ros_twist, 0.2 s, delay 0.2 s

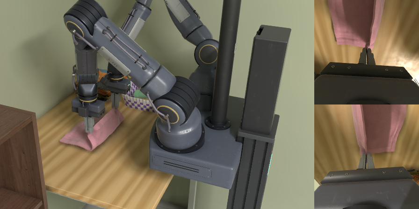R 420 -118 87, 3 0 -100, 100 1 3, 3. L 426 86 87, 2 0 -100, -100 -1 -2, 3. Base. Camera -229 1159 866, 30 -83 -48, -93 -36 3

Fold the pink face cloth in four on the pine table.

right_twist: {linear: {x: 0.105, y: -0.004, z: -0.026}, angular: {x: 0.00, y: 0.03, z: 0.00}}
right_gripper: {position: 0.000}
left_twist: {linear: {x: 0.111, y: -0.005, z: -0.025}, angular: {x: 0.00, y: 0.02, z: 0.00}}
left_gripper: {position: 0.001}
cmd_vel: {linear: {x: 0.000, y: 0.000}, angular: {z: 0.00}}
